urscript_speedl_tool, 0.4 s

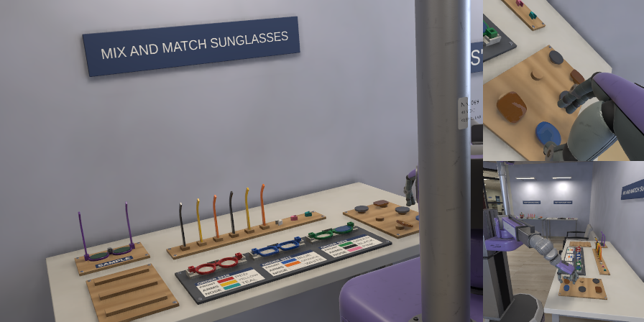R 456 481 1334, 0 100 0, -51 0 86, 52, tips 15 14 122, 24 81 123, 6 81 123, -8 31 78, -18 32 70. Base. Camera 534, -2 22 97, 99 10 0

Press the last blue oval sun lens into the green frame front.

speedl(in_tool([-0.015, -0.002, 0.024, 0.00, 0.01, -0.02]), a=5)
rq_move(113)
set_thumb([0.000, 0.000, 0.000])
set_index([0.000, 0.000, 0.000])
set_middle([0.000, 0.000, 0.000])
set_ring([0.000, 0.000, 0.000])
set_little([0.000, 0.000, 0.000])
set_base([0.000, 0.000, 0.000])
